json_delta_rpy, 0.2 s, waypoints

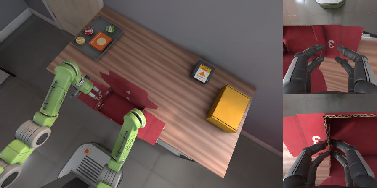R 553 -133 46, 17 0 -99, -2 100 0, 0, tips 18 -6 146, 18 6 146, -18 7 146, -18 -6 146. L 537 162 102, 6 -20 -98, 1 98 -20, 34, tips 18 26 146, 18 -24 147, -18 -24 147, -18 24 147. Base. Camera 422 -170 947, 29 11 -95, 53 -84 7

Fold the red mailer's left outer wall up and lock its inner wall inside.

{"right": {"position": {"x": -0.9, "y": 6.4, "z": -2.8}, "rotation": {"roll": 0.1, "pitch": 1.3, "yaw": 0.0}, "thumb": {"thumb_x": 0.3, "thumb_y": 26.5, "thumb_z": -16.8}, "index": {"index_x": 0.0, "index_y": -35.9, "index_z": -25.7}, "middle": {"middle_x": 0.0, "middle_y": -34.0, "middle_z": -23.0}, "ring": {"ring_x": 0.0, "ring_y": 34.7, "ring_z": -24.3}}, "left": {"position": {"x": -17.7, "y": 47.1, "z": -9.9}, "rotation": {"roll": -10.0, "pitch": -1.2, "yaw": 1.1}, "grip": 0.31, "thumb": {"thumb_x": 0.0, "thumb_y": 1.4, "thumb_z": 0.0}, "index": {"index_x": 0.0, "index_y": -4.3, "index_z": -0.2}, "middle": {"middle_x": 0.0, "middle_y": -4.3, "middle_z": 0.0}, "ring": {"ring_x": 0.0, "ring_y": 3.1, "ring_z": 0.0}}, "base": {"forward": -0.2, "left": 0.0, "turn_left": 0.0}}
